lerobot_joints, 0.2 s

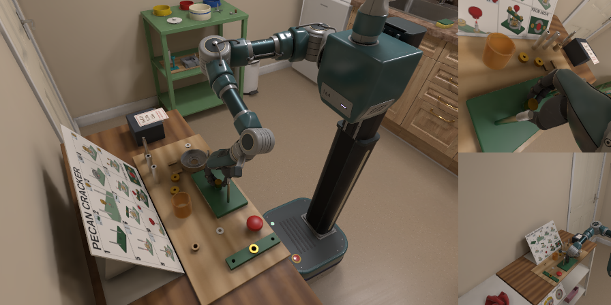R joints 89 15 -108 105 -121 101 -40, 496 3 55, 1 1 -100, 67 -74 0, 16, tips 15 31 124, 24 62 126, 6 63 125, -10 41 58, -21 41 52. Torso joints 720. Base. Camera 728 527 746, -32 -64 -70, -90 44 2
{"j1.pos": 88.7, "j2.pos": 15.2, "j3.pos": -107.6, "j4.pos": 104.7, "j5.pos": -120.6, "j6.pos": 101.0, "j7.pos": -39.8, "grip.pos": 17, "thumb_x.pos": 15.2, "thumb_y.pos": 31.0, "thumb_z.pos": 124.4, "index_x.pos": 24.2, "index_y.pos": 62.3, "index_z.pos": 125.5, "middle_x.pos": 5.7, "middle_y.pos": 62.5, "middle_z.pos": 125.4, "ring_x.pos": -9.5, "ring_y.pos": 41.0, "ring_z.pos": 57.7, "little_x.pos": -21.3, "little_y.pos": 40.6, "little_z.pos": 52.4, "t1.pos": 719.7, "forward.pos": 0.0, "left.pos": 0.0, "turn_left.pos": 0.0}

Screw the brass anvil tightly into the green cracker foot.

{"j1.pos": 90.7, "j2.pos": 9.2, "j3.pos": -109.1, "j4.pos": 93.5, "j5.pos": -103.8, "j6.pos": 105.5, "j7.pos": -20.3, "grip.pos": 1, "thumb_x.pos": 16.6, "thumb_y.pos": 41.4, "thumb_z.pos": 121.9, "index_x.pos": 22.7, "index_y.pos": 55.9, "index_z.pos": 123.7, "middle_x.pos": 5.7, "middle_y.pos": 57.7, "middle_z.pos": 123.6, "ring_x.pos": -10.0, "ring_y.pos": 41.5, "ring_z.pos": 56.9, "little_x.pos": -21.0, "little_y.pos": 41.3, "little_z.pos": 51.2, "t1.pos": 717.4, "forward.pos": 0.1, "left.pos": -0.2, "turn_left.pos": 0.0}
